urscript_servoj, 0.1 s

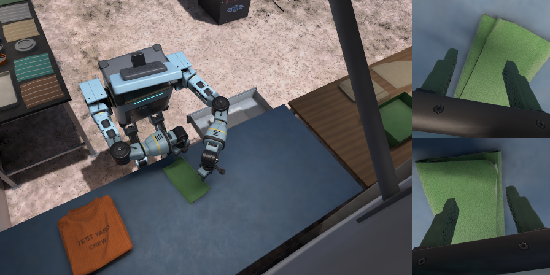R joints 105 5 -90 94 83 -90 73, 414 57 919, 0 -1 -100, -30 96 -1, 60. L joints 110 18 -95 65 90 -84 -114, 609 123 921, 1 0 -100, 33 -95 0, 57. Torso joints 441. Base. Camera 1153 -296 2323, -46 32 -83, 50 86 6
servoj([1.8373, 0.0795, -1.5789, 1.6457, 1.4460, -1.5695, 1.2668]) # right
rq_move(117) # right
servoj([1.9244, 0.3151, -1.6551, 1.1405, 1.5682, -1.4647, -1.9817]) # left
rq_move(123) # left
set_torso([0.441])
set_base([0.000, 0.000, 0.0000])

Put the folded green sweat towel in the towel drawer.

servoj([1.7774, 0.0453, -1.6111, 1.6003, 1.3860, -1.5263, 1.3582]) # right
servoj([1.8685, 0.2762, -1.6626, 1.0945, 1.5340, -1.4205, -2.1056]) # left
